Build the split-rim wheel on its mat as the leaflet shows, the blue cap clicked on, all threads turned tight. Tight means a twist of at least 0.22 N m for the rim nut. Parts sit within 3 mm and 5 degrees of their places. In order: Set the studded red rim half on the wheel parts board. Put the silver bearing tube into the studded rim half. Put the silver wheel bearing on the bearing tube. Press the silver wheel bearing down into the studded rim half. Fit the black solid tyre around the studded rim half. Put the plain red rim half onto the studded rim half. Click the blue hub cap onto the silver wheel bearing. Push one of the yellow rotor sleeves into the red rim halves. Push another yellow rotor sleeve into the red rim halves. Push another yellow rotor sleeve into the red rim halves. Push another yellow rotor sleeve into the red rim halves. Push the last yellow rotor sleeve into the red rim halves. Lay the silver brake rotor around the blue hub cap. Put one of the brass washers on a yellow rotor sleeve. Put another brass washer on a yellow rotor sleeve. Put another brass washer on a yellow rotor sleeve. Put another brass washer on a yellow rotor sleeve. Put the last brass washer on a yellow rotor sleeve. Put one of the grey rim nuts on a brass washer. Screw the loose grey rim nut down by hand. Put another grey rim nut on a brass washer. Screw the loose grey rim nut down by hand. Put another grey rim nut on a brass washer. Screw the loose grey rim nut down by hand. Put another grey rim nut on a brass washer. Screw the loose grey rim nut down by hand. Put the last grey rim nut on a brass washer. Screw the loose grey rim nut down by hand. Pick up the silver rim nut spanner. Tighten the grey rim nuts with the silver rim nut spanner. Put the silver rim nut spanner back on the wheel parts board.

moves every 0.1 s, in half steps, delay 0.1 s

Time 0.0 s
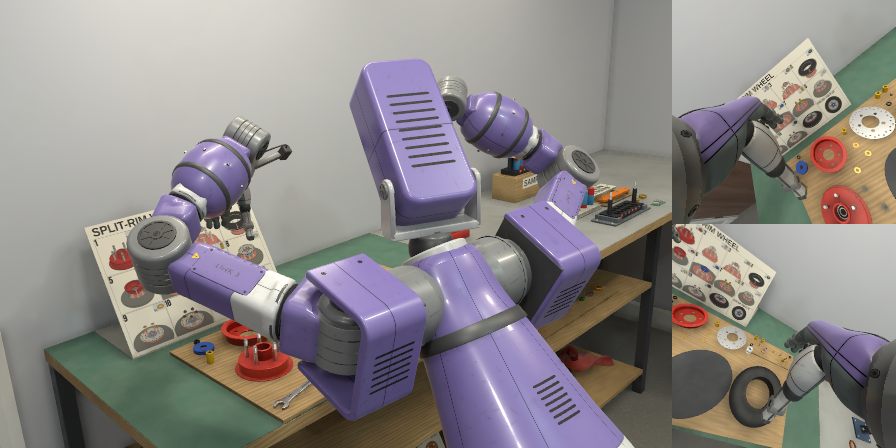C518 R535601605500600500440500580096t515488623i521606624m504606625r487607622e613594585 L445611576500600500560500420096t515512623i521394624m504394625r487393622e430594494

hold
R500496500 L500496500
R500488500e494498504 L500488500e502504507
R501476498e491492507 L501476498e502500511
R501466498e489484507 L501466498e504490512
R500458500e487476506 L502456501e509482512
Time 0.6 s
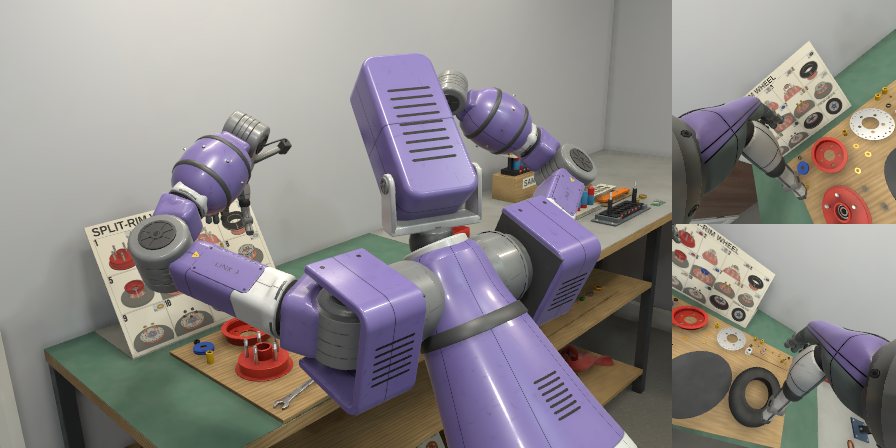C518 R535597605500600500440500580096t515488623i521606624m504606625r487607622e612592586 L445606576500600500560500420096t515512623i521394624m504394625r487393622e431593495

R500454500502500501500e485474505 L500454500e509480512
R500456500e490472505 L500454500502500501500e508474507
R500458500e493468502 L500458500e507472505
R500460500e496466501 L500460500e507470505
R501458498e496464501 L500458500e509468505
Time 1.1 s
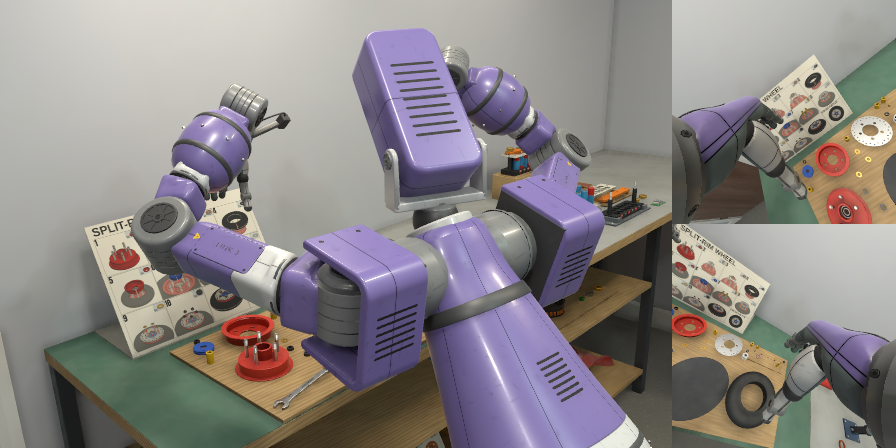C518 R535585605500600501440499580096t515488623i521606624m504606625r487607622e609584587 L445594576500600501560501420096t515512623i521394624m504394625r487393622e433586497

R501454498e496460499 L500454500e509462503
R500454500e496460499 L501454498e508462503
R500454500e497460497 L501454498e510462501
R500460500e497464497 L502460501e510468501
R503460499e499464497 L500460500e508466501
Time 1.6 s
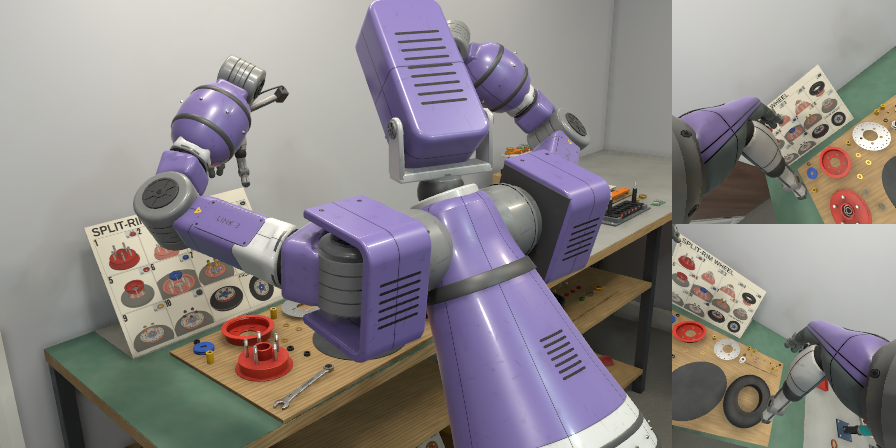C518 R536573605500600501440499580096t515488623i521606624m504606625r487607622e608573586 L445582576500600501560501420096t515512623i521394624m504394625r487393622e435576498

R501458498e502462494 L500456500501500503500e510460497
R501454498502500501500e500456494 L501454498e511458498
R500452500e503454492 L503452499e513458498
R500454500e503454491 L500454500e514458496
R500456500e503454491 L500456500e515458495
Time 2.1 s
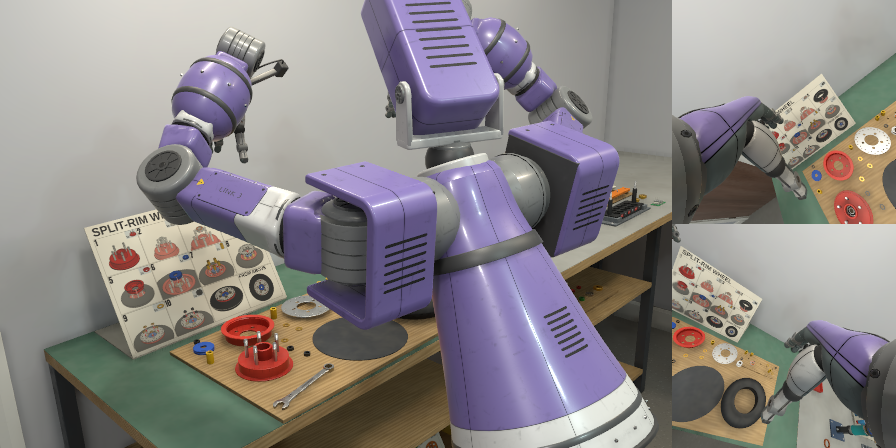C518 R536560604499600502440498580096t515488623i521606624m504606625r487607622e608562585 L445569575499600501560502420096t515512623i521394624m504394625r487393622e439565498

R500458500e502456488 L500458500e517460495
R500456500e502454488 L500458500e519460494
R500464500e503458486 L500464500e521464495
R499472502498500499500e505462485 L499472502e524468493
R497484503e505470485 L499486504499500497500e524478493
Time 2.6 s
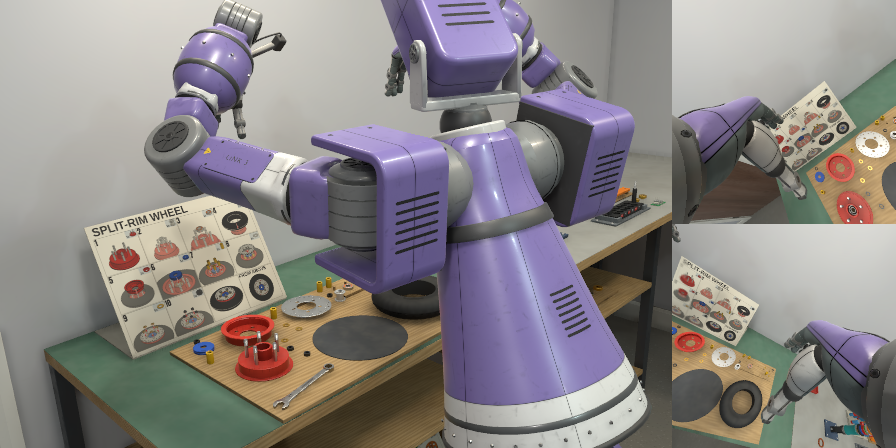C518 R536550604499600501440499580096t515488623i521606624m504606625r487607622e608550581 L445559575499600501560502420096t515512623i521394624m504394625r487393622e444555496

R496496505498500499500 L496502505e516496502
R496506505 L497508503498500499500e509508505
L499508502
hold
hold
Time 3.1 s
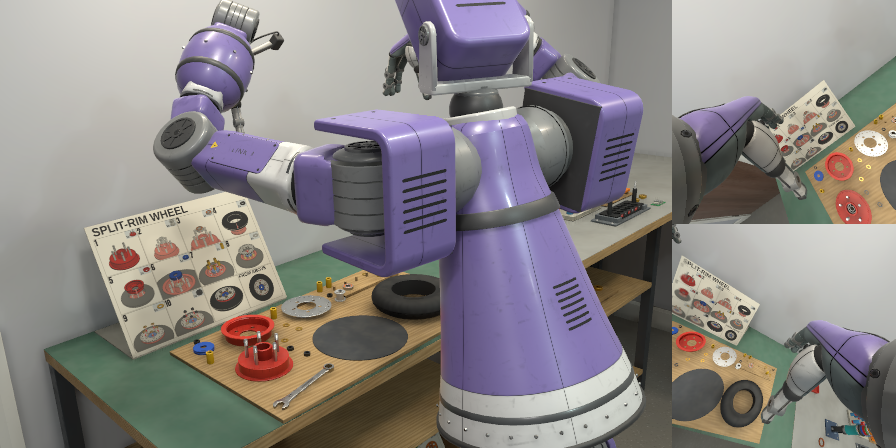C518 R535551605500600500440500580096t515488623i521606624m504606625r487607622e609549580 L445560576500600500560500420096t515512623i521394624m504394625r487393622e446555496

R503496499500500500500
B501499501
B503495502
B506489504
B509483507
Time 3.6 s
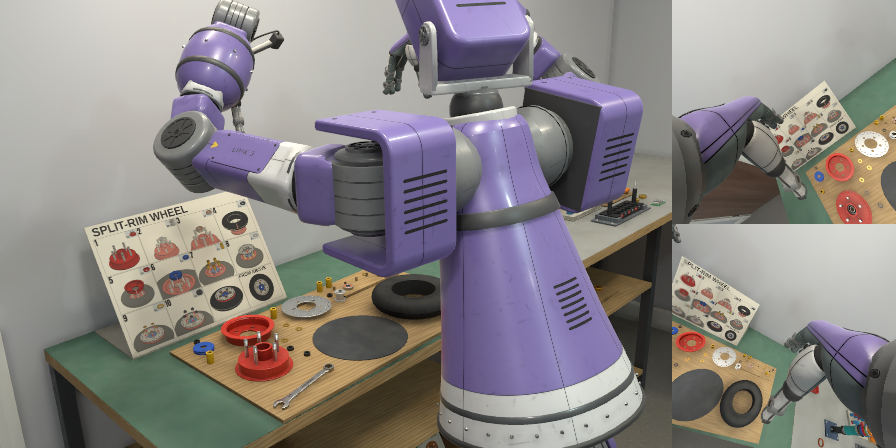C518 R535550607500600500440500580096t515488623i521606624m504606625r487607622e609548583 L445560577500600500560500420096t515512623i521394624m504394625r487393622e447555498

B512477509
B514473511
R500498500 B516469512
B518466514
B520464514
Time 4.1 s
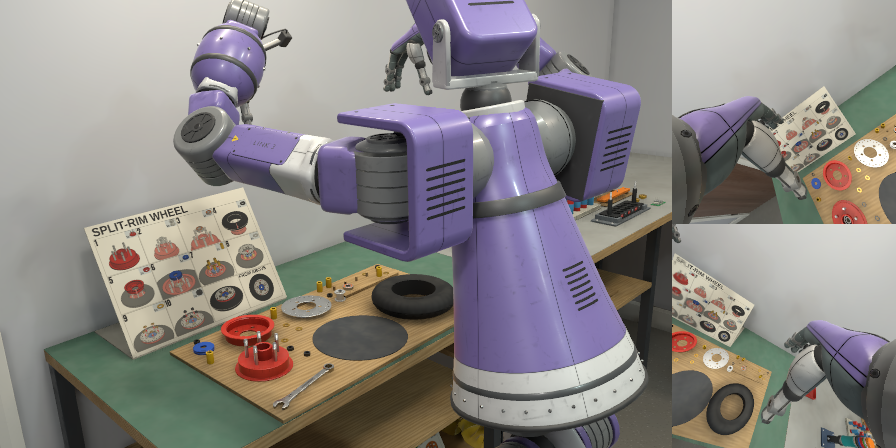C518 R537550621500600500436500577096t515488623i521606624m504606625r487607622e611548600 L448560588500600500563500423096t515512623i521394624m504394625r487393622e453555509

B520464515
B519464515
B519464515
B518466513
B517469512
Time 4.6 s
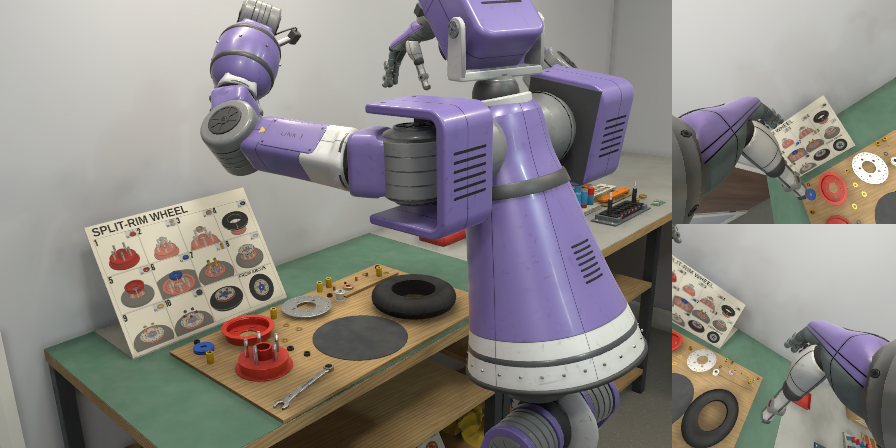C518 R538550640500600500432500574096t515488623i521606624m504606625r487607622e613548623 L451560602500600500567500426096t515512623i521394624m504394625r487393622e460555523

B515473511
B512477510
B509483507
B506488505
hold
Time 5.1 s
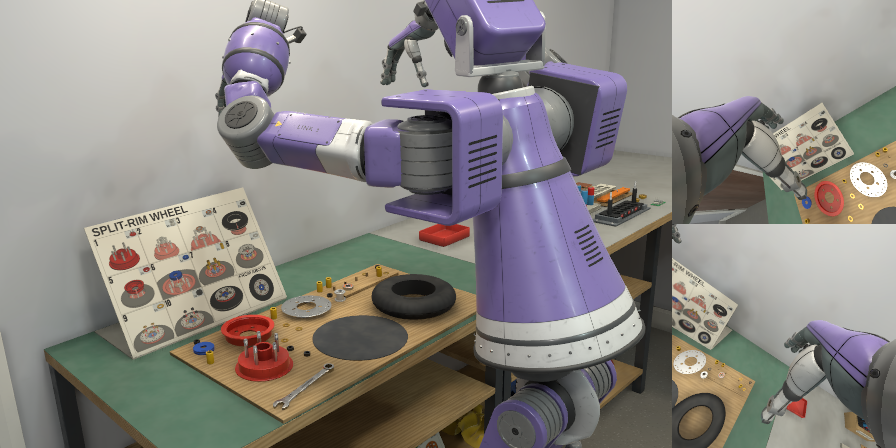C518 R538550651500600500430500571096t515488623i521606624m504606625r487607622e614548636 L452560611500600500570500428096t515512623i521394624m504394625r487393622e464555532

hold
hold
hold
hold
hold
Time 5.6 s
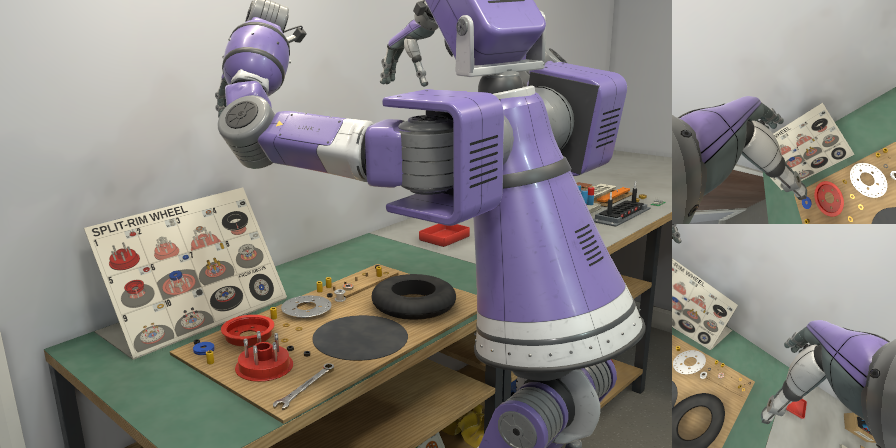C518 R538550651500600500430500571096t515488623i521606624m504606625r487607622e614548636 L452560610500600500570500428096t515512623i521394624m504394625r487393622e464555532

hold
hold
hold
E512503
E536509
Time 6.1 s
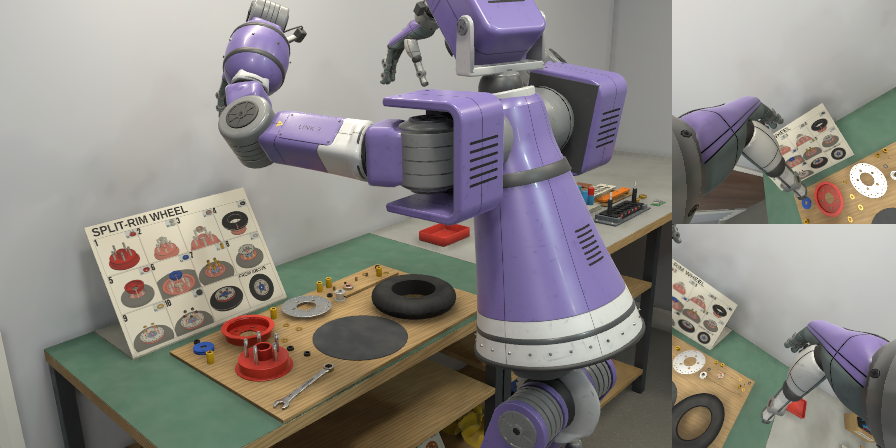C518 R538550651500600500430500571096t515488623i521606624m504606625r487607622e614548636 L452560610500600500570500428096t515512623i521394624m504394625r487393622e464555532

E564515
E577518
E569516
L500500500
hold
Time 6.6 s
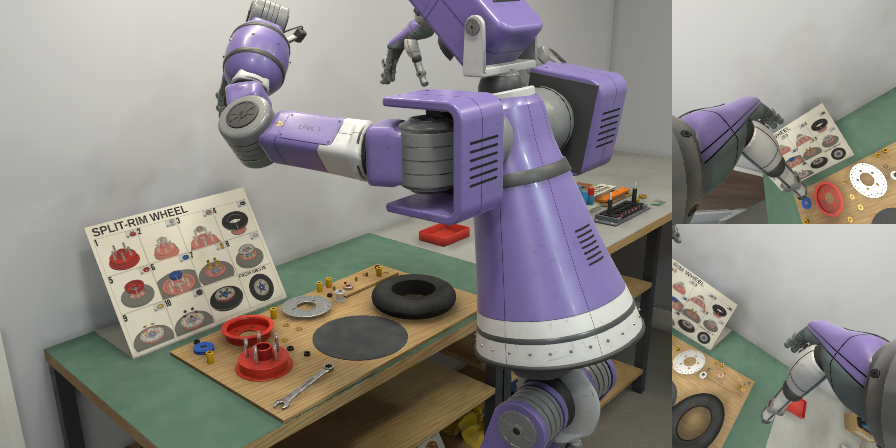C518 R538550651500600500430500571096t515488623i521606624m504606625r487607622e614548636 L452560610500600500570500428096t515512623i521394624m504394625r487393622e464555532

hold
hold
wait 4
R496504496497500503500
R486510488490500507500
R475518479480500511500
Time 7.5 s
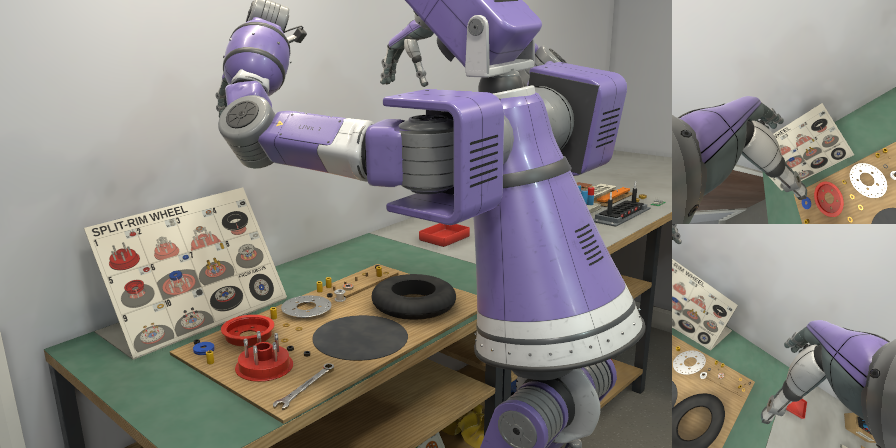C518 R537551650499600498430500571096t515488623i521606624m504606625r487607622e614549636 L452560610500600500570500428096t515512623i521394624m504394625r487393622e464555532

R466526469471502516500
R456530456461504520500e501516501
R450532446450504522500
R446530433438508524500
R446524427425512525500e501534501
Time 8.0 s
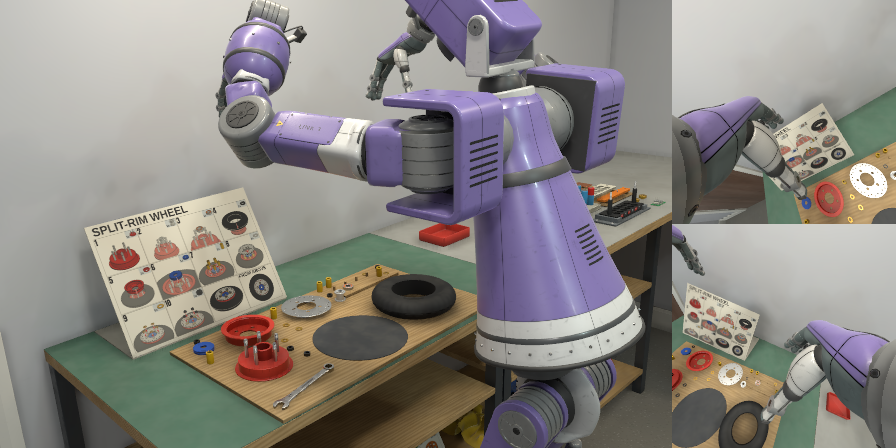C518 R525558638482592465431514571096t515488623i521606624m504606625r487607622e613555637 L452560610500600500570500428096t515512623i521394624m504394625r487393622e464555532

R445516420411518522500e503536500
R448504423399524517500e503540500
R449490427385528514500e501546499
R453478443372532506500e506550497
R458470463361534497500e507550493
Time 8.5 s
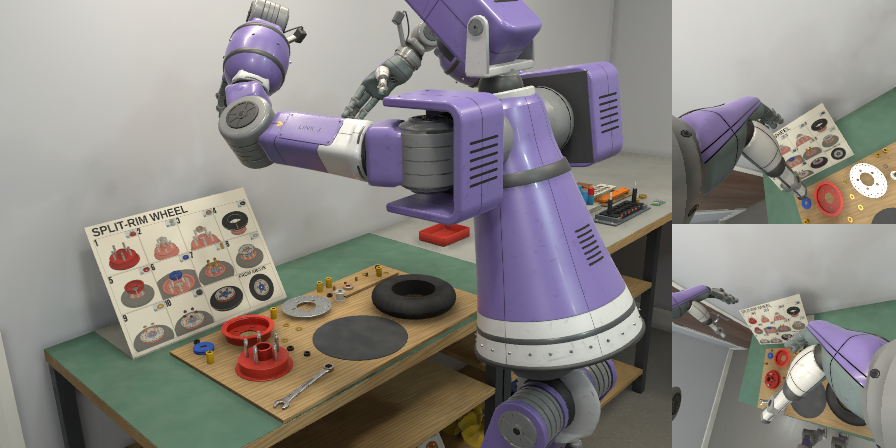C518 R510556616457528414439561550096t515488623i521606624m504606625r487607622e613566637 L452560610500600500570500428096t515512623i521394624m504394625r487393622e464555532

R461470493355536487500e510552491
R462476518345536480500e515548489
R466506534350536470500e522540488
R469536543353536462500e527530488
R474566549350536456500e532522487
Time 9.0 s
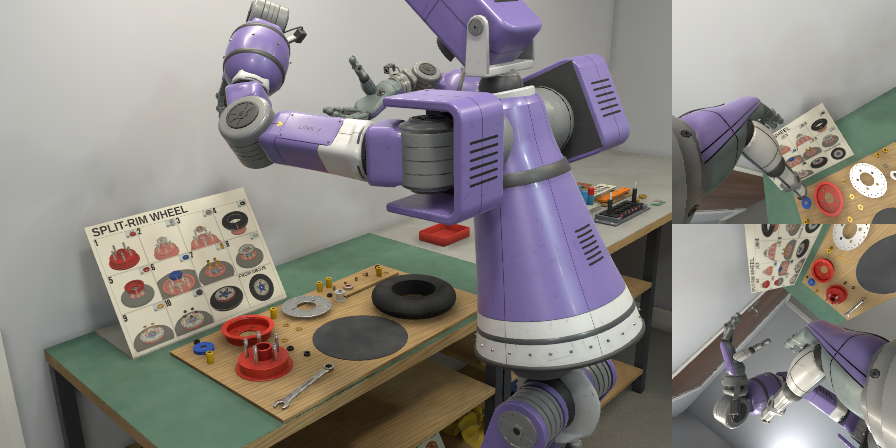C518 R499549619427442463456581460096t515488623i521606624m504606625r487607622e618577634 L452560610500600500570500428096t515512623i521394624m504394625r487393622e464555532

R482596552350536453500
R495620551352538452500
R508646544353540450500
R524664532360544452500
R540672514367548451500
